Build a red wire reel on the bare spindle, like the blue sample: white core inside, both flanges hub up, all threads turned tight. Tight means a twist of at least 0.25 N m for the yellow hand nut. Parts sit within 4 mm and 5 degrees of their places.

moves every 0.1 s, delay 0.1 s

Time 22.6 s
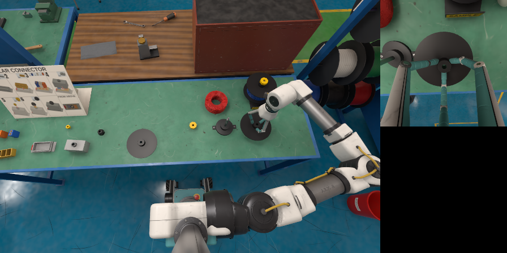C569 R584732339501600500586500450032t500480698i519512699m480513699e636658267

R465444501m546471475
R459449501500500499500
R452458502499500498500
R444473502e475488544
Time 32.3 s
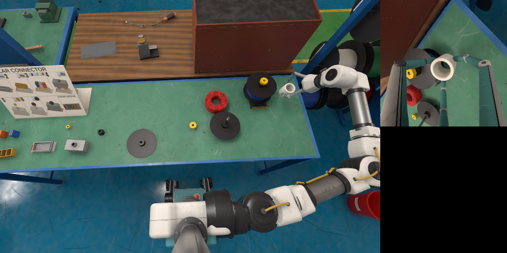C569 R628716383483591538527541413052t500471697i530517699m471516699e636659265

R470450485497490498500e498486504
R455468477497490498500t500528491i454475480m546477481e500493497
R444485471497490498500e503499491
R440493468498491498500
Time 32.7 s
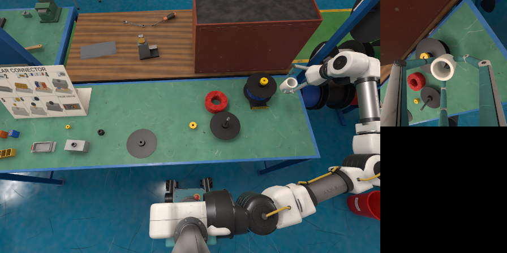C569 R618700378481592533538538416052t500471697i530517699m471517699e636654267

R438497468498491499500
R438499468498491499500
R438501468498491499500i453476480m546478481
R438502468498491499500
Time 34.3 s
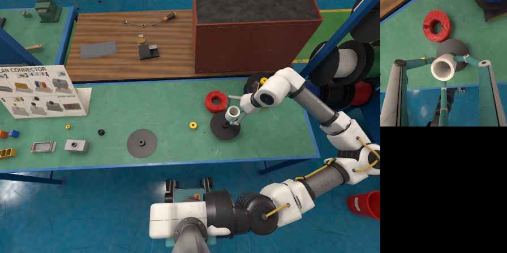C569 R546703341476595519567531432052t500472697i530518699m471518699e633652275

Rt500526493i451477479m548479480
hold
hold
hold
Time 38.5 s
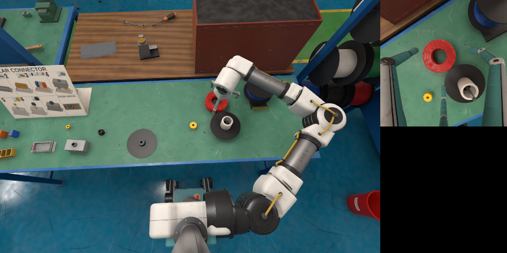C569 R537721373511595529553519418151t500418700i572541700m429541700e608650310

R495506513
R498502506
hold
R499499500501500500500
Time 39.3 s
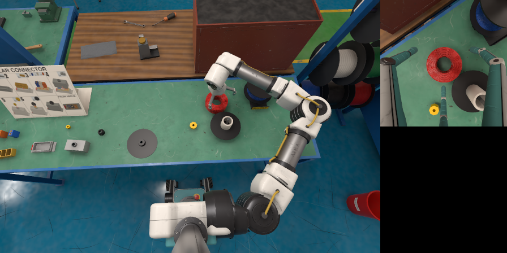C569 R536725380518594529549517415153t500417700i572541700m429541700e601650315

R500521498493500504500
R500537498493500504500
R500544499
R499539498498500501500
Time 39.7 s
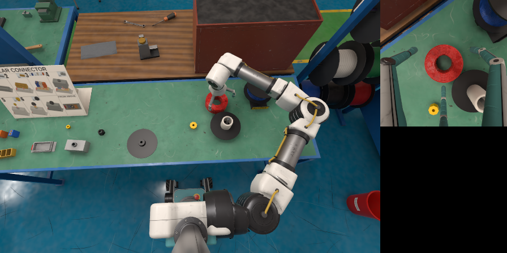C569 R536731379515596524549514414153t500417700i572541700m429541700e601654315

R499527498
R499514499
R499505499
hold
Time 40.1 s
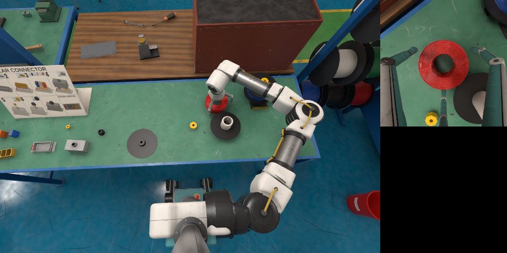C569 R536742379514597522548513413153t500417700i572541700m429541700e601659316

hold
Rt500502500i498499500m502499500
R499497499t500508500i493496500m507496500
R499498499t500512500i490495500m510494500
Rt500511500i490495500m510494500
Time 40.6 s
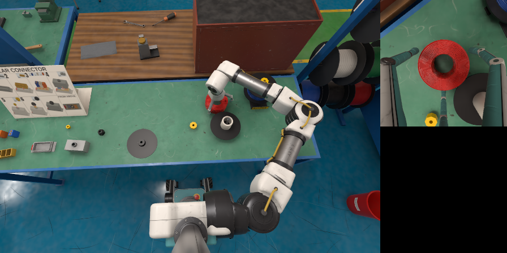C569 R536742379514597522548513413141t500423700i567539700m434538700e601659316

Rt500512500i490494500m510494500
R499496499t500501500i500499500m502499500
R500486499t500514501i483490501m520488501
R500473499500499500500t500530499i463478498m540477498
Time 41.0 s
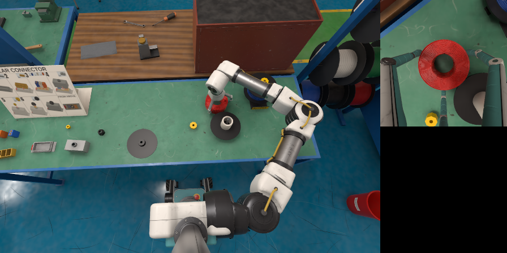C569 R536742379514597522548513413129t500430699i561535700m438536699e601659316

R500454499500497500500t500542496i449471493m554469493
R499438499500495500500t500540497i451468493e504472496
R498424498499493500500t500538497i451466493
R499423496498492500500i452465493
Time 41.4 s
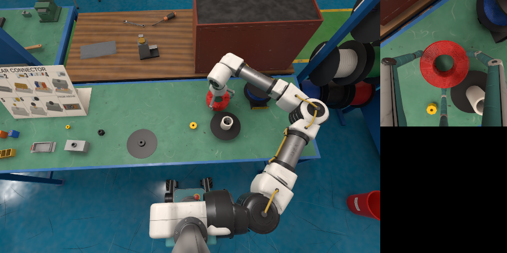C569 R536728378513597522552513415123t500435699i557537700m440535700e601655314

R502430485498491501500
R507441472498491501500
R512459454498491501500
R516476442498491500500
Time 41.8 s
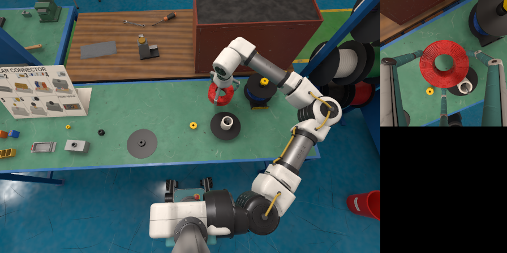C569 R537707373509597521560511421123t500434699i558536700m441535700e604645311

R518490434498492500500
R518495434498492500500e537502463
R516496442498494500500
R512497452498495500500
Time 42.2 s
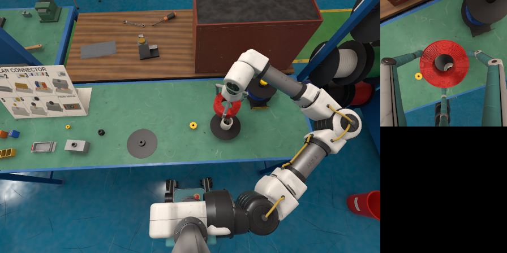C569 R543704352507598520567511427123t500434699i558536700m441535700e615645301

R508497467499497500500
R504497479499498500500
R501496489i452465493
R499496494499499500500
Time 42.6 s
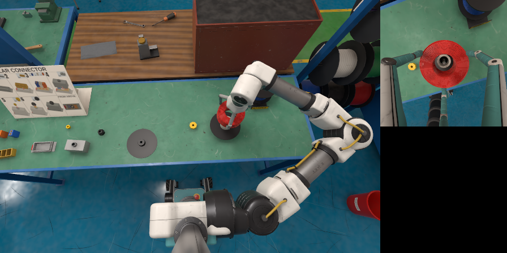C569 R546704342505598520570510430123t500434699i558536700m441535700e622645294

hold
hold
hold
R497501499498500498500
R495508500496501497500
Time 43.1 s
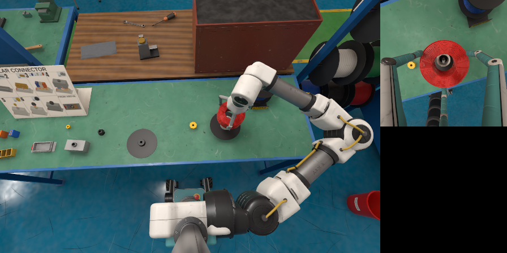C569 R546704341505598519571510430123t500434699i558536700m441535700e622646293

R495521500
R496530500
R498530499500500500500
R499525498i452465493m550470493
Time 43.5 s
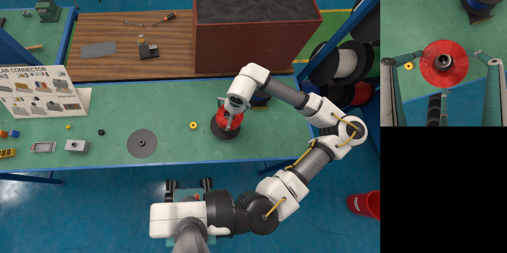C569 R545711341508599515570505429123t500434699i559535700m442535700e620648296

R499524499
R499527498e503510497
R499530498e503510497
R499529498
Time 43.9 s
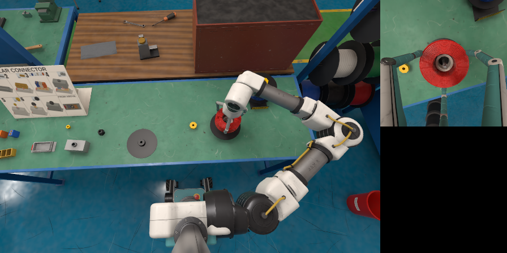C569 R545721341507599515570505429123t500434699i559535700m442535700e621652296

R498523498
R498516498
R499507499
R499501499
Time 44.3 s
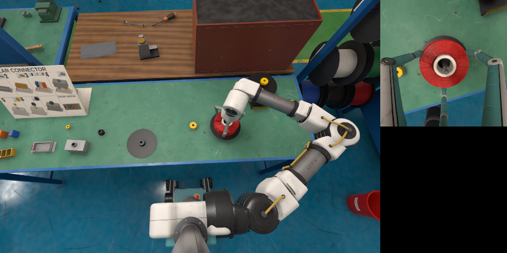C569 R545731341507599515570506429123t500434699i559535700m442535700e621655296

hold
Rm548470493
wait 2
R499500499t500520501i475482500m525484500
R499499499t500501500i500500501m500501500
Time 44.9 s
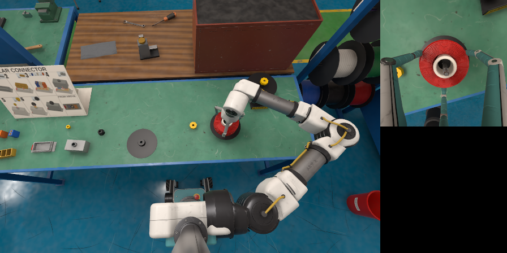C569 R545732342507599515570506429123t500433699i559535700m442535700e621656296

Rt500499500i501500500m499500500
R499496499t500499500i501500500m499500500
R499485499t500498500i501500500m499500500
R497472498t500498500i501501500m498501500
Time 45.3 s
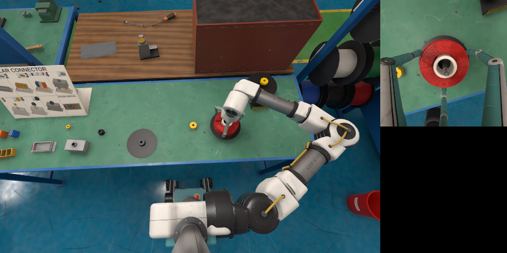C569 R545732342507599515570506429128t500431699i562536700m440536700e621656296

R489458496503498501500t500489500i508504500m492504500
R478451492507497503500t500489501i509505500m490505500
R462453489511495506500i506503499m493503499e495480504
R449461485513494508500i501500499m498500499
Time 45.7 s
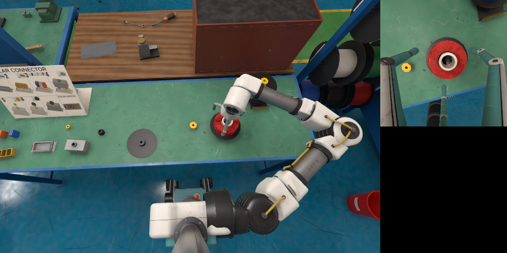C569 R541719341505598520572511431148t500420700i570541700m431541700e621652296

R439471483512493510500
R434479483511493510500
R432485483509493510500
R431491483507493509500e464493532
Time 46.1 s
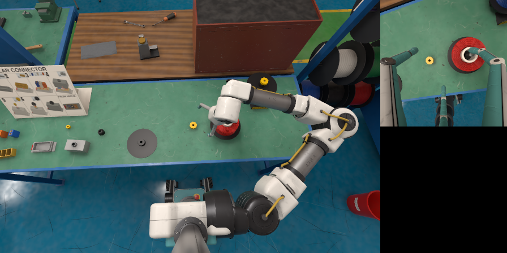C569 R520709337493594534575528440149t500419700i570540699m430540699e614646303

R431497484504493508500e460494533
R431502484502492507500
R431507485500493505500
R431510485499493504500
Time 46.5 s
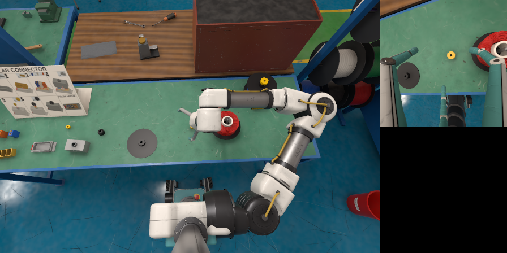C569 R497708332481591537577537448149t500419700i570540699m430540699e600643315

R431513486497494502500
R431516486496493501500e437507526
R431519486495493499500
R432521486495493499500
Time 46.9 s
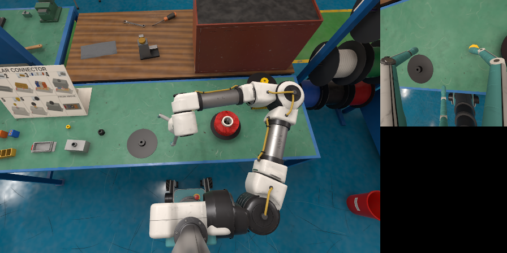C569 R474713328477592532580537452149t500419700i570540699m430540699e578645327

R432522487494494498500
R434523487494494497500
R434524488493494497500
R437523488493494497500
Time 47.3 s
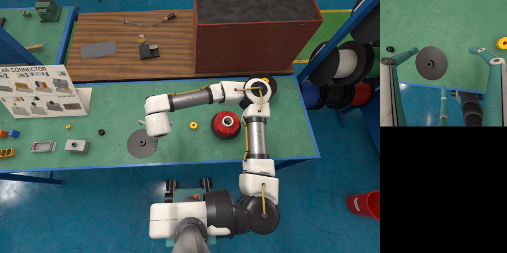C569 R451721323478595524584531456149t500419700i570540699m430540699e554649332

R446521489494495498500
R458516491495496498500
R472511494497497499500
R483506496
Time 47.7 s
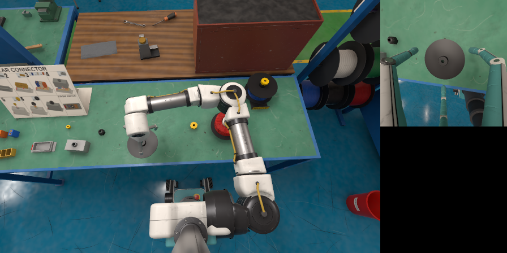C569 R435728320480597515588524458149t500419700i570540699m430540699e535655333

hold
hold
hold
hold
R498506500498500497500t500505500i495497500m506497500
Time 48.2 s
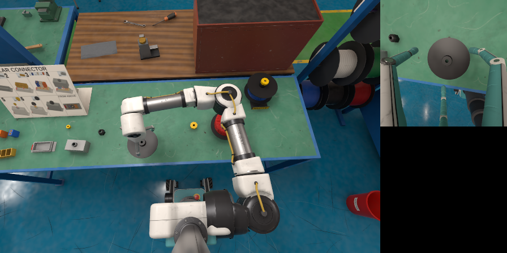C569 R432729319480597514588524459149t500419700i570540699m430540699e532656332

R496514500496500494500t500510500i490494500m510494500
R494525500493500489500t500511499i489494500m511493500
R492532500491500487500t500511499i489494500m511493500
R493534500491500487500t500512500i489494500m511494500
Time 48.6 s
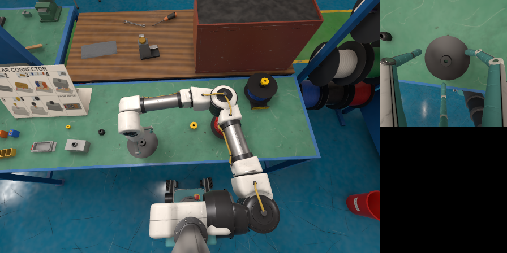C569 R431735319488599509590515458124t500431699i559534699m441534699e528658331

R494531500492500489500t500513500i489494500m511494500
R497524500t500513500i489494500m511494500
R498517500498500497500t500512500i490494500m511494500
R500509499t500512500i490494500m511494500
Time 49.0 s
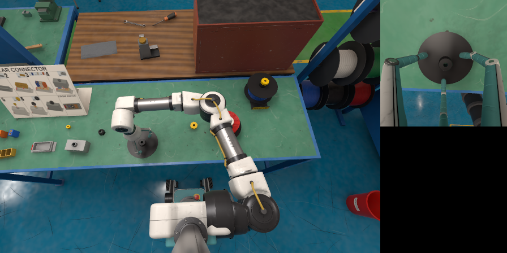C569 R430745319500600500590500457091t500447699i545526699m456526699e519665329

Rt500512500i490494500m510494500
R500500499t500512500i490494500m510494500
Rt500504500i495497500m505497500
Rt500516497i480488496m520489496
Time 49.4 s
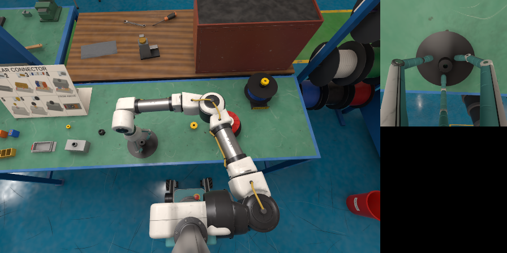C569 R431747319500600500591500458061t500463699i532519699m469518699e519666329

Rt500503500i497498500m502499500
Rt500511498i487492497m513493497
R501499500t500499502i505503502m495503502
R503500500t500506501
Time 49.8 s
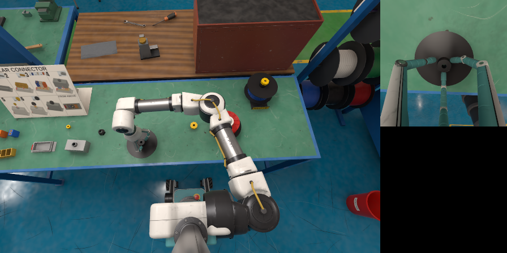C569 R431747319500600500591500457038t500473698i522512698m479512697e519666329

R504500500t500508502m495503502
Rt500505499i490495498m509495498
R504493500t500516493i471484490m528484490
R507483500t500526488i458476481m542476481
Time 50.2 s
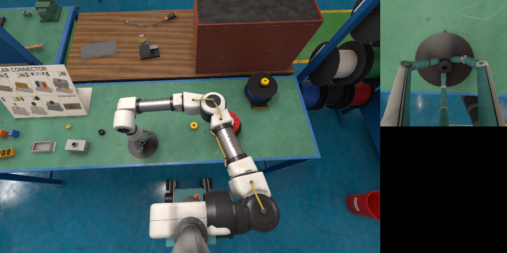C569 R432747319500600500590500457036t500479699i522512699m478513699e520666329

R519473503t500531486i458477479m542477479
R538471506500500499500t500522492i467482486m533481486
R554471511t500519493i469483487m531481487
R563472513t500522492i464480484m535478484
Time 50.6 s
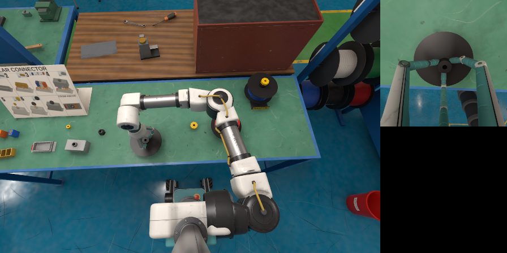C569 R440739321500600500590500457032t500481696i521511698m479512698e526662331

R566472512499500499500t500526490i460478481m539476481
R566473512t500528489i459477479m541475479
R565473512499500498500
R565473512
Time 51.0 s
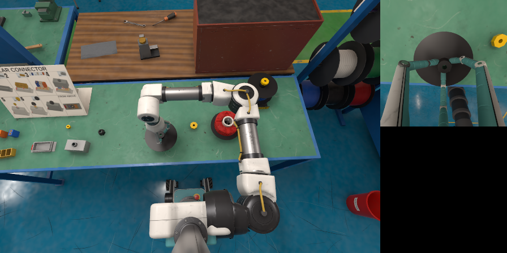C569 R462730325500600500590500457032t500480696i520511698m479511698e547657333

R565473512
R564473512500500498500
R564473512
R564473512t500528490i460476480e561486479
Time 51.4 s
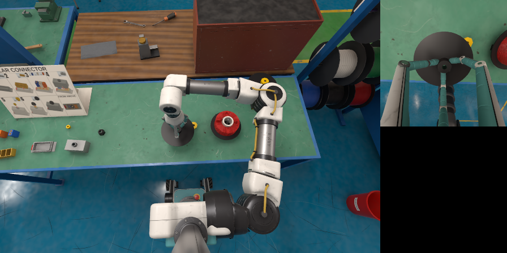C569 R484721329501600500591499457032t500480696i520511698m479511698e569653330

R565474512499500498500
R565474513
R566479512
R567485513500500498500
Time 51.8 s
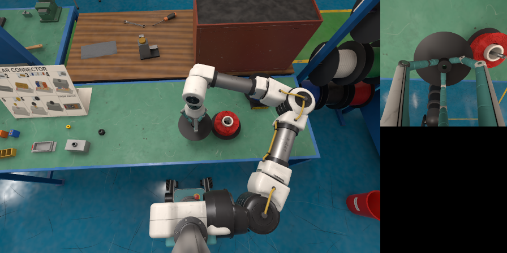C569 R506713334503600499590497458032t500480696i520511698m479511698e589649323

R568491513
R568495513
R565497512
R560498511500500498500e540502463
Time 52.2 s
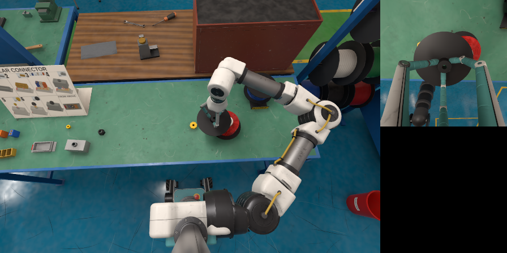C569 R529711338503600499591497458032t500480696i520511698m479511698e607649311

R548499509t500527490i460475479m541474478
R532499506
R517499503
hold
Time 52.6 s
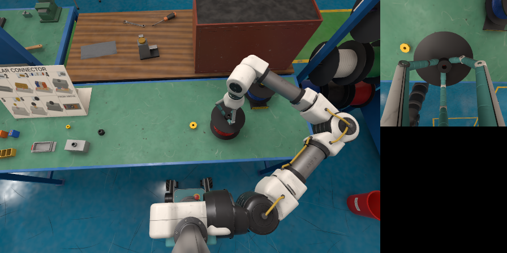C569 R544710341504600499590496458032t500480697i521510698m479511698e617650300

R501498499
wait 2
R498503499499500500500
R497509499499500499500
R497514499i459476479m540473479
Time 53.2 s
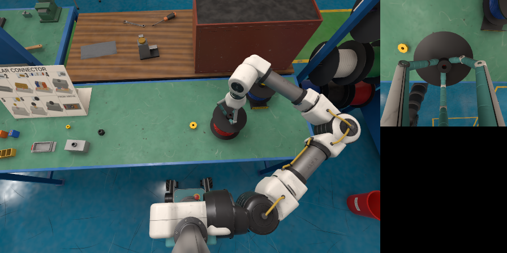C569 R546710342505600499590495458032t500480697i521510698m479511698e618650299

R498517499
R499521499500500500500
R499524499
R498522499
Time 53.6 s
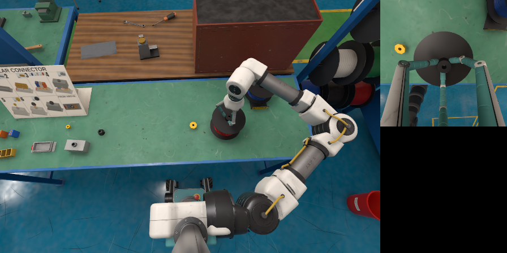C569 R546716342506600498590494458032t500479697i520510698m479510698e618652300

R498517499
hold
hold
hold
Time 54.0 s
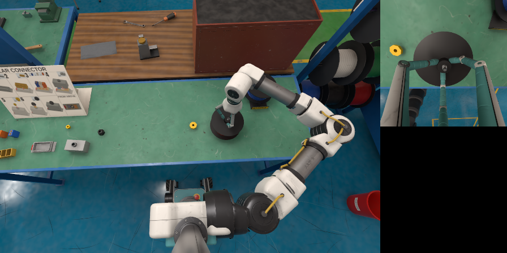C569 R545723342506600498590494458032t500480697i520510698m479510698e618655300

Rt500527491i460474479
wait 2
Rt500514496i479487492m522486492
Rt500501500i500501500m500500501
R498498499t500499500i500501500m499500500
R498496499t500499500i501500500m499500500
R499487499t500498500i501500500m499500500
